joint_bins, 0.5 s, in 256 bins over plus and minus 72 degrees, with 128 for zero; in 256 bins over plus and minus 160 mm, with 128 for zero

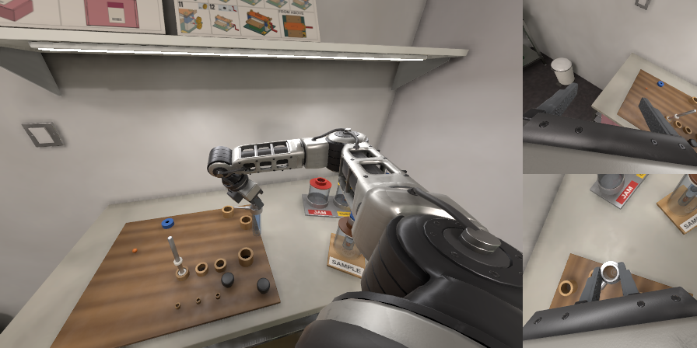R joints 91 61 -97 105 -112 107 137, 423 -395 1014, -4 -52 -85, -100 7 0, 30. L joints 130 81 -117 139 -122 56 59, 450 247 1169, 82 -17 -54, -20 -98 1, 110. Torso joints 469. Base. Head -48 29. Camera 101 -67 1369, 59 -65 -48, -74 -67 0

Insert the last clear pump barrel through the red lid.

135 140 131 135 125 128 107 0 128 128 128 128 128 128 128 255 128 128 128 128 128 128
